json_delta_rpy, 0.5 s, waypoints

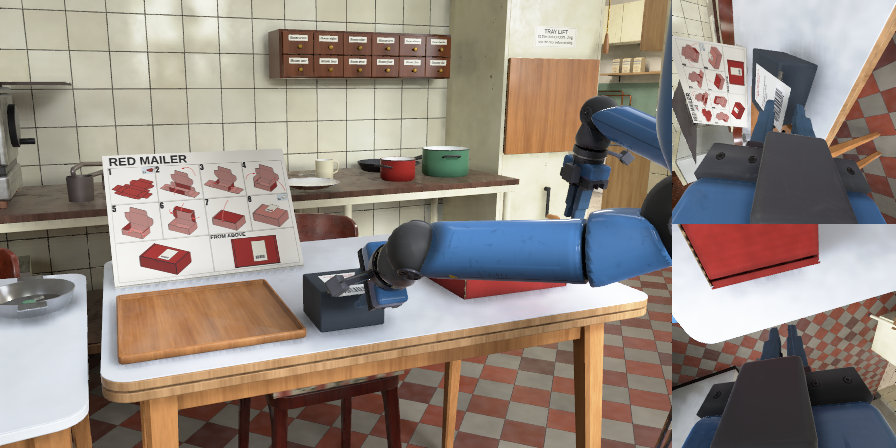R 555 -316 898, 21 -6 -98, 94 -26 21, 13. L 538 287 841, 81 -23 -53, -51 15 -85, 28. Base. Camera -217 863 1165, 80 -56 -22, -57 -82 0

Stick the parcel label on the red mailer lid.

{"right": {"position": {"x": 0.1, "y": 0.0, "z": 0.0}, "rotation": {"roll": -0.2, "pitch": -0.3, "yaw": 0.4}}, "left": {"position": {"x": 10.5, "y": -2.6, "z": 11.7}, "rotation": {"roll": 0.1, "pitch": 0.0, "yaw": 0.1}}, "base": {"forward": 0.6, "left": -0.2, "turn_left": 0.0}}
